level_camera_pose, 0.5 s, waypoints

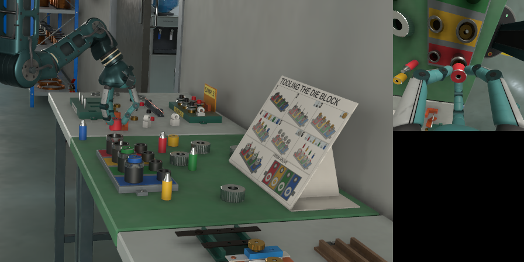R -199 382 1703, 0 100 0, -100 0 0, 27, tips 0 -22 152, 19 11 151, -19 11 151. Base. Camera 1296, 1 23 97, 100 -6 0
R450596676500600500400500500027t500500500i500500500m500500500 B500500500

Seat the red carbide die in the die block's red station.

R450598676500600500400500500013t500514494i482492491m517491491
